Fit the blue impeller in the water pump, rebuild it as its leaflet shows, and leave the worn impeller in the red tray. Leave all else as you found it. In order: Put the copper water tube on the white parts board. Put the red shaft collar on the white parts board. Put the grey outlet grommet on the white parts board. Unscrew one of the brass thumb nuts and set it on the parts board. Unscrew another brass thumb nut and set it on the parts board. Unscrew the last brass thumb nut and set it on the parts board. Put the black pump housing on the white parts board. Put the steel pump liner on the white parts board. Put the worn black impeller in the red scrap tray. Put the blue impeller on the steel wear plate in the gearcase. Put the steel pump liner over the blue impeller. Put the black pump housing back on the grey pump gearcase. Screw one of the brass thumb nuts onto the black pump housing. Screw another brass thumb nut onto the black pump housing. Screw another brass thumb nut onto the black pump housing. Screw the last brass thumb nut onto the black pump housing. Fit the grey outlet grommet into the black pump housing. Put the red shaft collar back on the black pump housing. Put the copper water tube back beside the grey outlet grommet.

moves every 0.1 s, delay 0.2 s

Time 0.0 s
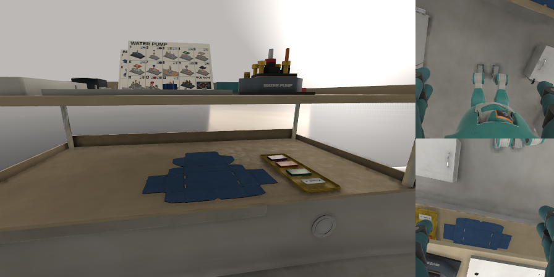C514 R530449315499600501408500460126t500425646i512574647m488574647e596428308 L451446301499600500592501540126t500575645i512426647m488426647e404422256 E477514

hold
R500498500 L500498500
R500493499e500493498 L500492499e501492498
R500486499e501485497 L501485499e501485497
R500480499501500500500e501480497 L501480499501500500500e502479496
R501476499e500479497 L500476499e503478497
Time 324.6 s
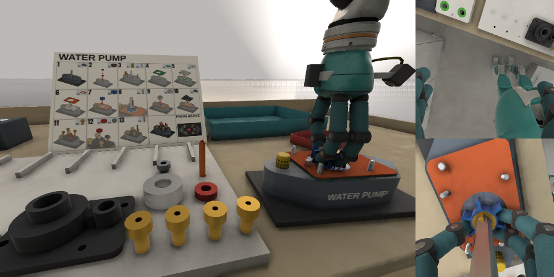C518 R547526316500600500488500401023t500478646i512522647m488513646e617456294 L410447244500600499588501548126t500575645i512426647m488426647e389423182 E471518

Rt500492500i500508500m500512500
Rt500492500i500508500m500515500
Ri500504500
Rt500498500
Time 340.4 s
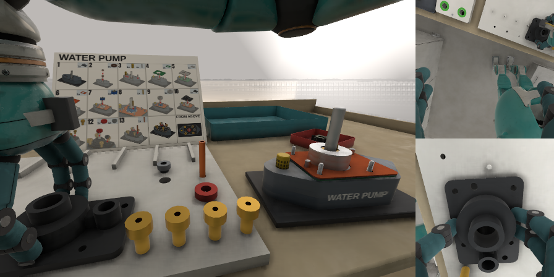C518 R455535289500600500479500598060t500462645i512538646m488538646e527474312 L410447244500600499588501548126t500575645i512426647m488426647e389423181 E471518

hold
R500488500
R501475501
R508467503
R518464505
R533466509
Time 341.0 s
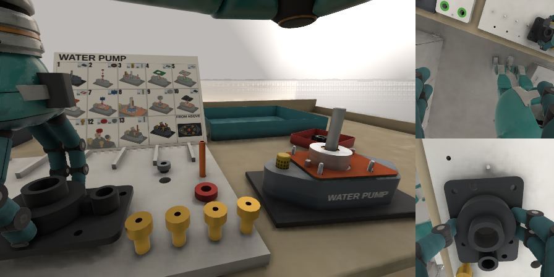C518 R455528289500600500479500598060t500462645i512538647m488538647e527471312 L410447244500600499588501548126t500575645i512426647m488426647e389423181 E471518

R548472514500501500500
R555477516500502499500
R557479516499502499500e557485508
R557480515499502499500
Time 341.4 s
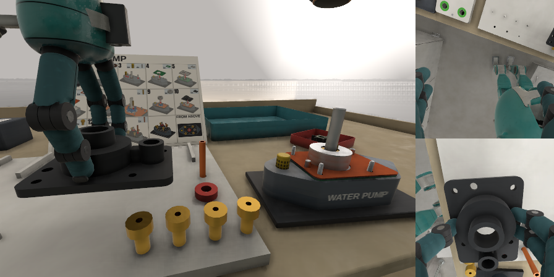C518 R472514294499600501480499598060t500462645i512538647m488538647e541464317 L410448244500600499588500548126t500575645i512426647m488426647e389423181 E471518

R558481516500503499500
R558482516500503499500
R558484516500503499500
R559485516500503499500
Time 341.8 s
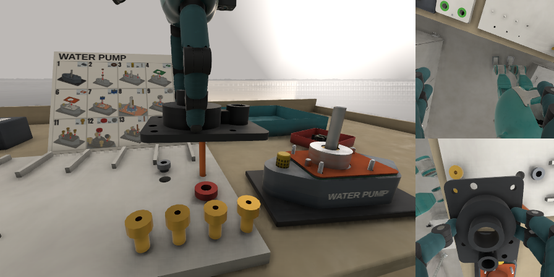C518 R501504302499600500485500599060t500462645i512538647m488538647e574457317 L410447244500600499588500548126t500575645i512426647m488426647e389423182 E471518

R559486516
R559487516499502499500
R558490516499503499500
R556496515500502499500
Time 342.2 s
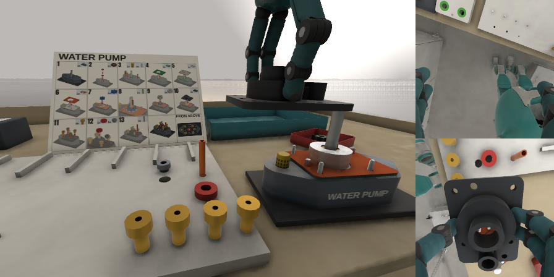C518 R527498309499600500488500599060t500462645i512538647m488538647e601452306 L410447244500600499588500548126t500575645i512426647m488426647e389423182 E471518

R551503514500501499500
R533515509
R514527504
R503533501
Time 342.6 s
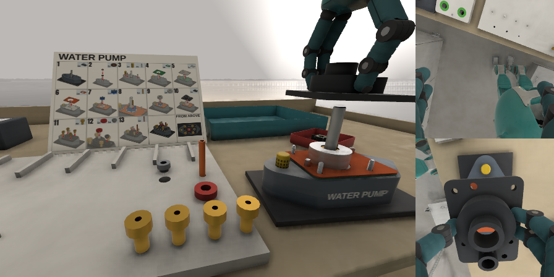C518 R548500315499600500490500600059t500462645i512538647m488538647e618448290 L410447244500600499588500548126t500575645i512426647m488426647e389423182 E471518

R500532500
R500526499
R500518499
R500509500
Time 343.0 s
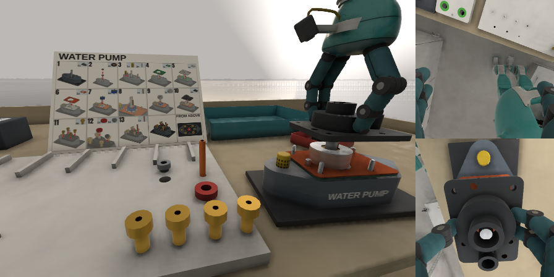C518 R549513316500600499490501600060t500462645i512538647m488538647e619450290 L410447244500600499588501548126t500575645i512426647m488426647e389423182 E471518

R500503500
hold
hold
hold
R499500500501501499500
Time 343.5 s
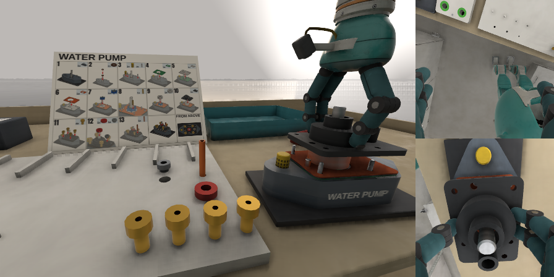C518 R549517316500600500490500600060t500462645i512538647m488538647e619451290 L410447244500600499588501548126t500575645i512426647m488426647e389423182 E471518

R499502500501501497500
R499503500
R500504500
R500505500
R500505500
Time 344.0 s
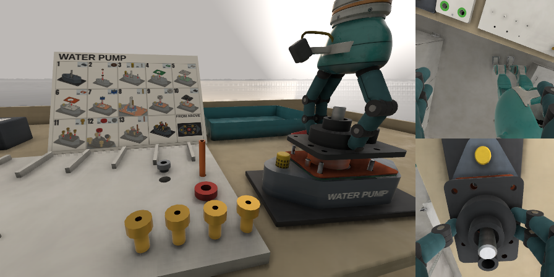C518 R548518316503600501491500600060t500462645i512538647m488538647e618452292 L410447244500600499588501548126t500575645i512426647m488426647e389423182 E471518

R500504500
R500504500
R500505500
R500505500
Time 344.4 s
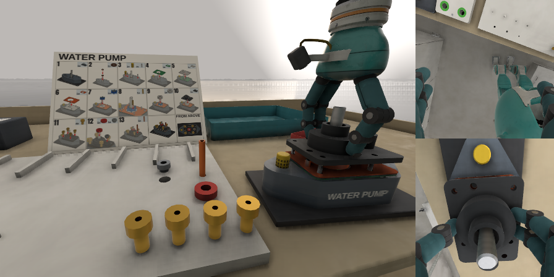C518 R548520316503600501491500600060t500462645i512538647m488538647e618453292 L410447244500600499588501548126t500575645i512426647m488426647e389423182 E471518

R500504500
R500504500
R500504500
R500504500
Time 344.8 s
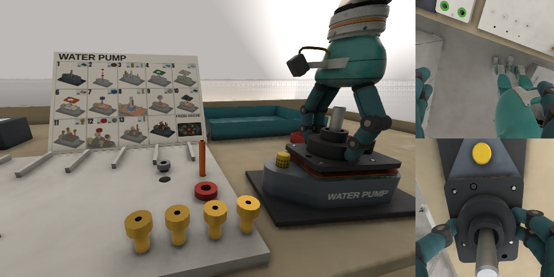C518 R548522316503600501491500600060t500462645i512538647m488538647e617453292 L410447244500600499588501548126t500575645i512426647m488426647e389423182 E471518

hold
hold
hold
Rt500515498i500488499m500488498
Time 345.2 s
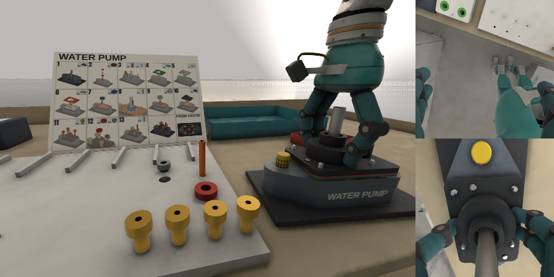C518 R548524316503600501491500600060t500462645i512538646m488538647e617454293 L410447244500600499588501548126t500575645i512426647m488426647e389423182 E471518

Rt500501500i500499500m500499500
Rt500499500i500501500m500501500
Rt500498500i500503500m500503500
Rt500497500i500504500m500504500
R500499500t500492500i500508500m500508500
R500492500i500506500m500506500
R500485500
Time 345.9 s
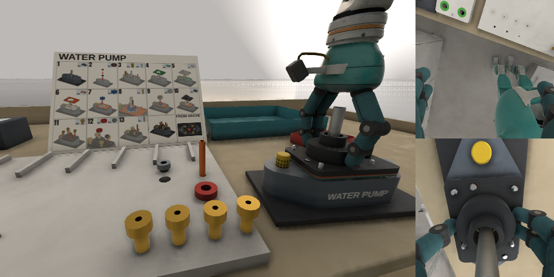C518 R548524316503600501491500600068t500458645i512542647m488542647e617454293 L410447244500600499588501548126t500575645i512426647m488426647e389423182 E471518

R500484500
R500488500
R500494499
R500498500
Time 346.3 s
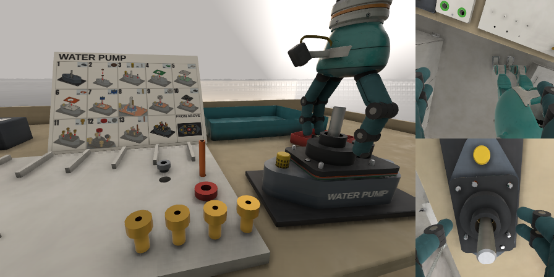C518 R548518316503600501491500600079t500451645i512547647m488547647e618452292 L410447244500600499588501548126t500575645i512426647m488426647e389423182 E471518

hold
hold
R500489500t500505500i500496500m500496500
R500476500t500513500i500488500m500488500
R500466500i500488500e499488496
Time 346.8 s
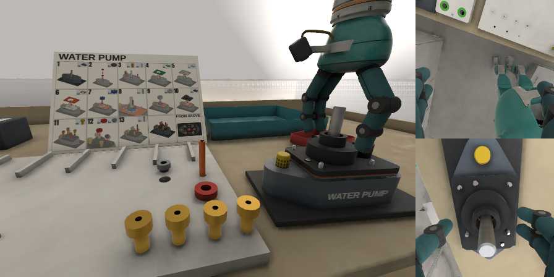C518 R548517316503600500491500600079t500451645i512547647m488547647e618452292 L410447244500600499588501548126t500575645i512426647m488426647e389423182 E471518

R497464499t500512500i500488500m500488500e497491500
R480475491t500511500i500488500m500488500e486501515
R461493482500499500500t500511500i500488500m500488500e470509531
R449502478500498500500t500504499i500497499m500497499e460512538
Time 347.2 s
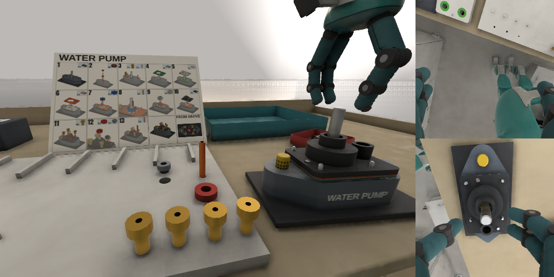C518 R547503315502600501492499600051t500466645i512534647m488534647e618448291 L410448244500600499588501548126t500575645i512426647m488426647e389423181 E471518

R447509476499497500500t500512497i500490498m500490498e453513538
R447513476500497501500t500502500i500497500m500497500
R446516475500497502500t500511497i500491498m500491498
R447516475500497502500t500497502i500501501m500501501
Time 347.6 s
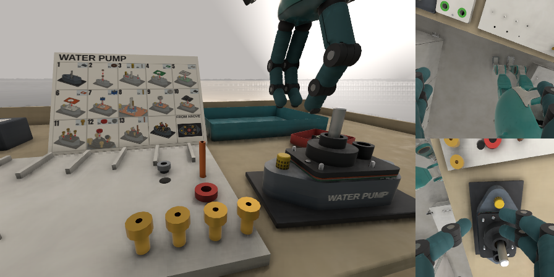C518 R522505303502600501487500599027t500478644i512522646m488522646e595455309 L410448244500600499588501548126t500575645i512426647m488426647e389423181 E471518

R448517476499496501500t500497502
R448519476499496501500t500495502m500503501
R449520477500497502500
R455520479500498502500
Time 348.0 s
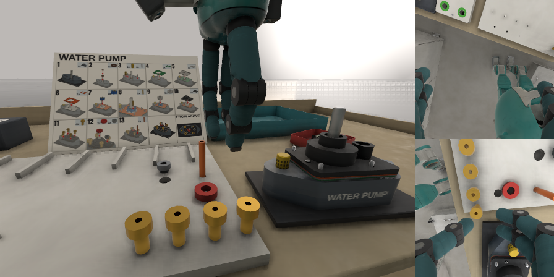C518 R501512294502600500482500598028t500477645i512522646m488522646e575460317 L410447244500600499588501548126t500575645i512426647m488426647e389423181 E471518

R464519483500498501500
R476517489500499501500
R487513494
R495507497
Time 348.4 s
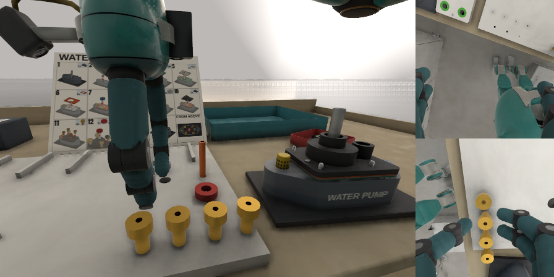C518 R483520285501600500479500598030t500476646i512523647m488523646e552466319 L410447244500600499588501548126t500575645i512426647m488426647e389423182 E471518

hold
R500500500
hold
R500501500
R501506500
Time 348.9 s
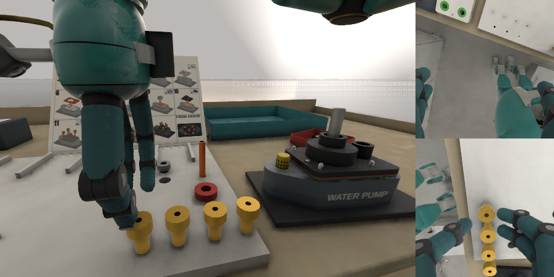C518 R481523284500600500479500598030t500476646i512523647m488523646e548469318 L410447244500600499588501548126t500575645i512426647m488426647e389423181 E471518

R502511500
R501513500e502504501
R500512500
R500510500
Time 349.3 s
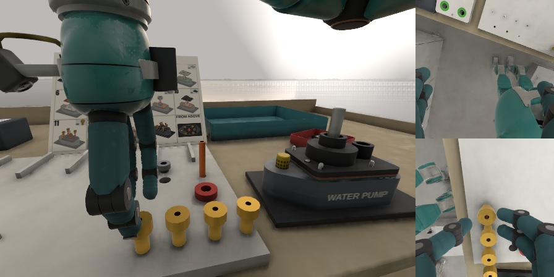C518 R481526284500600500479500598030t500476646i512523647m488523646e548470318 L410447244500600499588501548126t500575645i512426647m488426647e389423182 E471518

R500509499
R500505500
hold
hold
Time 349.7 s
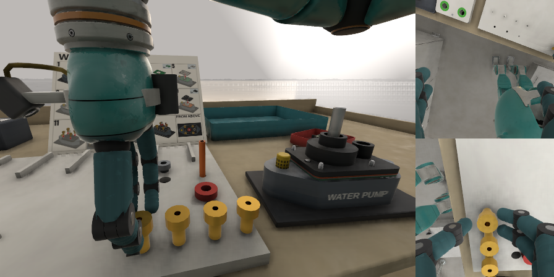C518 R481531284500600500479500598030t500476646i512523647m488523646e548472318 L410447244500600499588501548126t500575645i512426647m488426647e389423182 E471518

hold
Rt500505500i500495500m500495500
hold
Rt500505500i500495500
Rt500505500i500495500m500495500
Rt500504499i500497499m500497499
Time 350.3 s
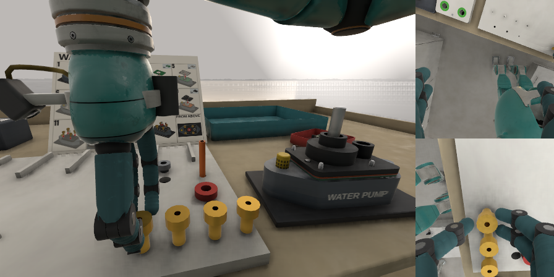C518 R481531284500600500479500598022t500480646i512519647m488519646e548472318 L410447244500600499588501548126t500575645i512426647m488426647e389423182 E471518

Rt500509496i500493497m500493497
Rt500515493i500488495m500489495
Rt500516493i500488495m500488496
Ri500488496
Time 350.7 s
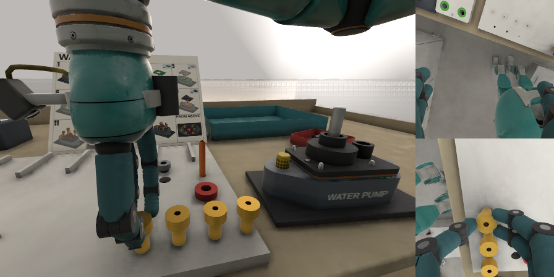C518 R481531284500600500479500598016t500483645i512516646m488516646e548472318 L410447244500600499588501548126t500575645i512426647m488426647e389423182 E471518

hold
Rt500514494
hold
hold
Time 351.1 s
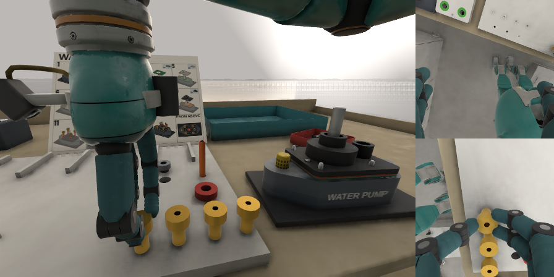C518 R481531284500600500479500598015t500484644i512516646m488516646e548472318 L410447244500600499588501548126t500575645i512426647m488426647e389423182 E471518

R500488500
R502475500
R509464503500499500500
R518459506500496500500
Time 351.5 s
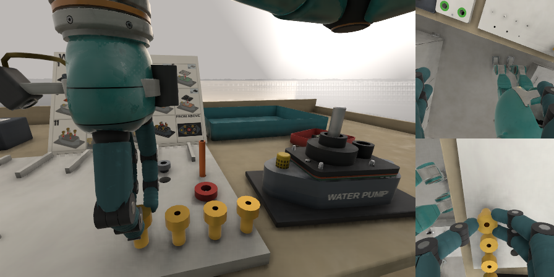C518 R481527284500600500479500598015t500484644i512516646m488516646e548471318 L410447244500600499588501548126t500575645i512426647m488426647e389423182 E471518

R529462510500482500500
R538471512500468500500
R538479512500461500500
R533485511500458499500
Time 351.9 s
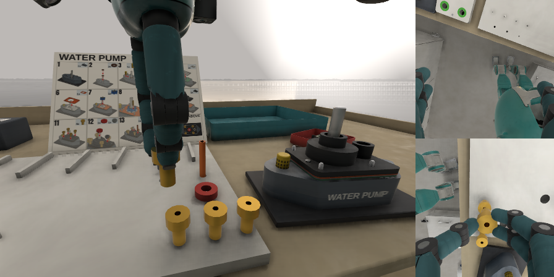C518 R491511287499600500461499592015t500484644i512516646m488516646e557462319 L410447244500600499588500548126t500575645i512426647m488426647e389423182 E471518

R530489510500458499500
R528491509500458500500
R528492508500458499500
R527493509500458499500
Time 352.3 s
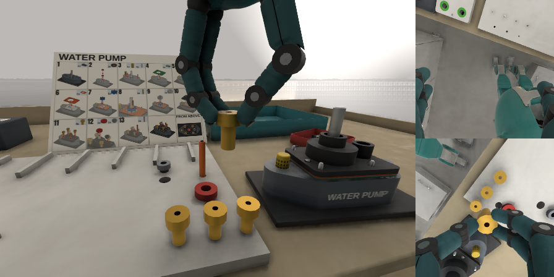C518 R506504292499600500414499552015t500484644i512516646m488516646e574460317 L410447244500600499588500548126t500575645i512426647m488426647e389423182 E471518

R526494509500458500500
R527494508500458500500
R526494508500458499500e529496487
R525495508500458499500
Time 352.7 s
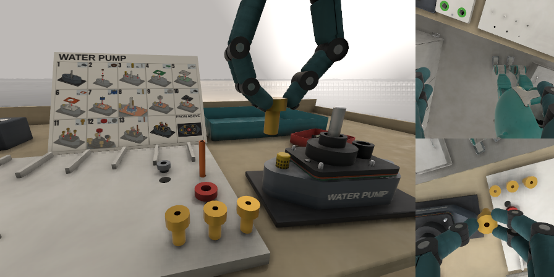C518 R520501296499600500402499482015t500484644i512516646m488516646e592460312 L410447244500600499588500548126t500575645i512426647m488426647e389423182 E471518

R526496508500458500500
R526497508500458500500
R526497508500458499500
R526498509500458499500
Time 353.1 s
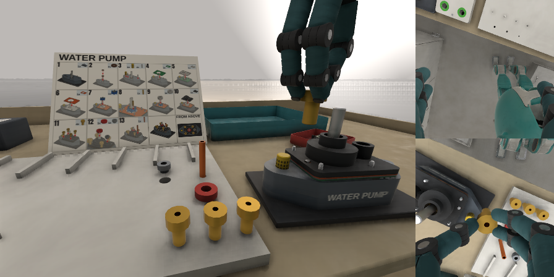C518 R531499300499600500432500427015t500484644i512516646m488516646e605459305 L410448244500600499588500548126t500575645i512426647m488426647e389423181 E471518

R526499509499458500500
R527499508499458500500
R529500508500457500500
R530503509500458500500
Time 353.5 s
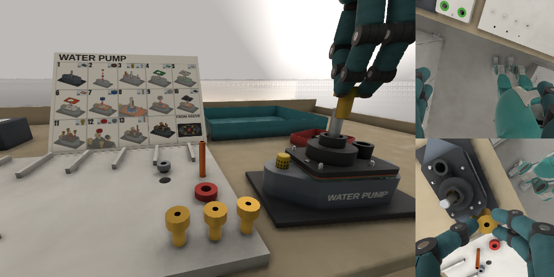C518 R543499304499600499489499401015t500484644i512516646m488516646e616454294 L410447244500600499588500548126t500575645i512426647m488426647e389423181 E471518

R532508510500463500500
R532514510500470500500
R521523506500482500500
R508530502
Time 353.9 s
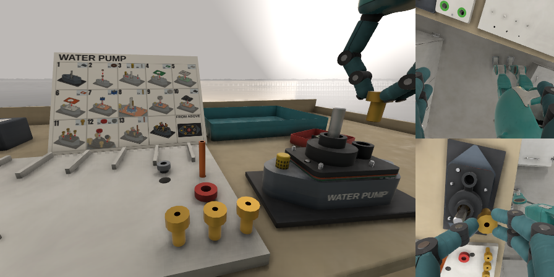C518 R557503308500600500542500409015t500484644i512516646m488516646e624440276 L410447244500600499588500548126t500575645i512426647m488426647e389423181 E471518

R501527501
R500519500
R500510499
hold
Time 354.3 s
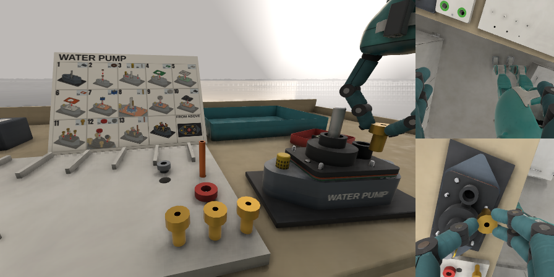C518 R559514309500600499547500412015t500484644i512516646m488516646e624440276 L410448244500600499588501548126t500575645i512426647m488426647e389423181 E471518

hold
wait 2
R500501500
R500503500t500513495i500487495m500488495
R500504500
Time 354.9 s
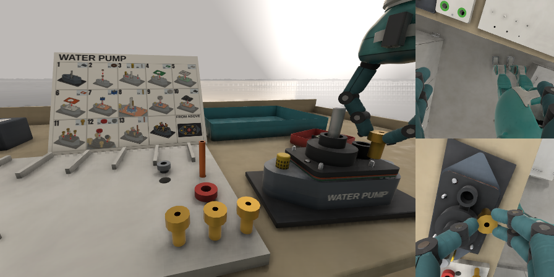C518 R559515309500600500547500412015t500484644i512516646m488516646e624440276 L410447244500600499588501548126t500575645i512426647m488426647e389423181 E471518

R501504500
R501503500
R500503500
hold
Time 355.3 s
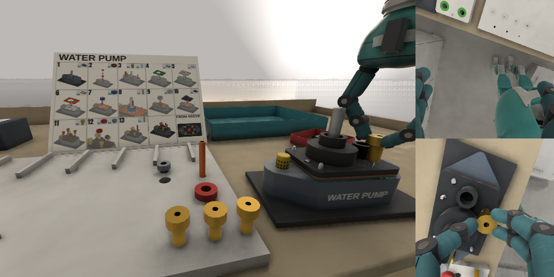C518 R559516309500600500547500412015t500484645i512515646m488515645e624441276 L410447244500600499588501548126t500575645i512426647m488426647e389423181 E471518

hold
hold
R500500501
R500501501
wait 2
R500500501500511500500
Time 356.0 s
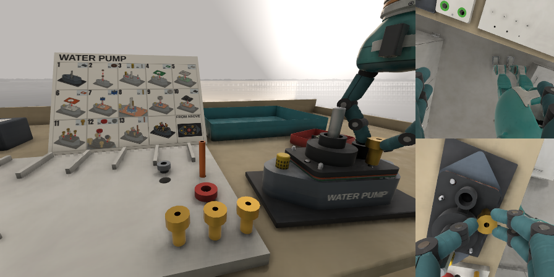C518 R559517309500600500547500412014t500484645i512515646m488516645e624441277 L410447244500600499588501548126t500575645i512426647m488426647e389423182 E471518

R500499501500524500500
R500499501501537500500
R501499501501545500500
R501499500500548500500
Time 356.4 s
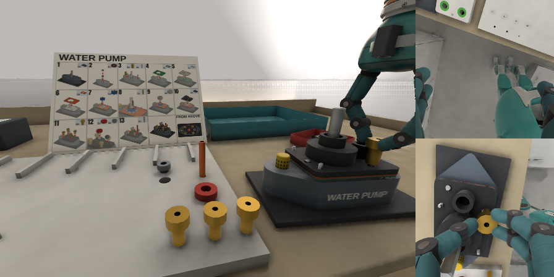C518 R559517309500600500524500403014t500484645i512515646m488516646e624441277 L410448244500600499588501548126t500575645i512426647m488426647e389423182 E471518

R500500500500549500500
R500500500500549499500
R501499500500549499500e501503501
R500500500500549500500
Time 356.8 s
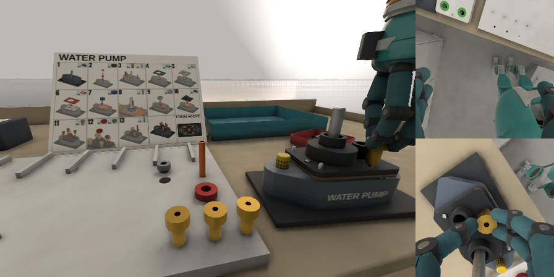C518 R560517309500600500453500412014t500484645i512515646m488516645e624440276 L410447244500600499588501548126t500575645i512426647m488426647e389423181 E471518

R500500500501549500500
R500499500501549500500
R500500500500546500500
R500500500500529500500
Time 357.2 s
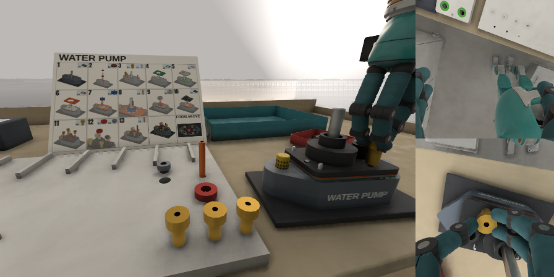C518 R560517309500600501403500475014t500484645i512515646m488515645e624440276 L410448244500600499588501548126t500575645i512426647m488426647e389423181 E471518

hold
R500500501500501500500
hold
Rt500511496i500491497m500492498
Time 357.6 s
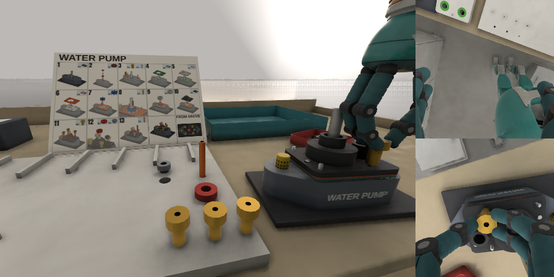C518 R560517309500600500400500501014t500484645i512515646m488515645e624439275 L410448244500600499588501548126t500575645i512426647m488426647e389423181 E471518

R500500501500499500500t500504499i500497499m500497499
R500500501500496500500t500499500i500501500m500501500
R500500501500483500500t500498500i500502500m500502500
R500500501500468500500t500498500i500502500m500502500
R500500501499455500500
R500500500499446500500
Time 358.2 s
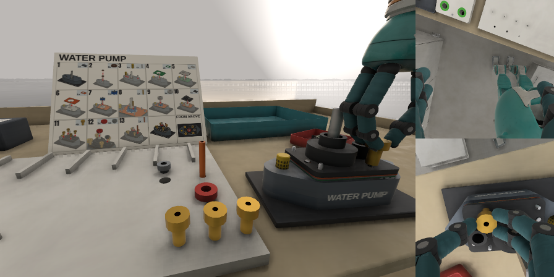C518 R560517309500600500401500490018t500482645i512517646m488517646e624440276 L410448244500600499588501548126t500575645i512426647m488426647e389423182 E471518

R499500500500443501500
R499500501500442501500i500499499
R499500501500442500500
R499500500500442500500m500499500
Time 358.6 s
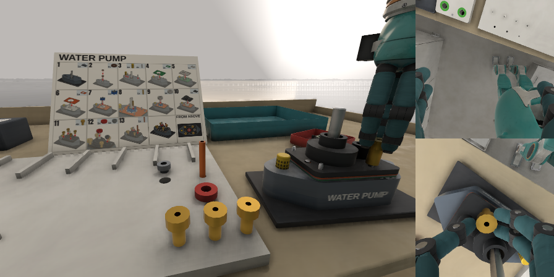C518 R560517309499600500436500423021t500481645i512519647m488518646e624440276 L410448244500600499588501548126t500575645i512426647m488426647e389423181 E471518

R499500500500441500500
R499500500500445500500
R500500500500466500500m500499499
R500500500500488500500i500499500
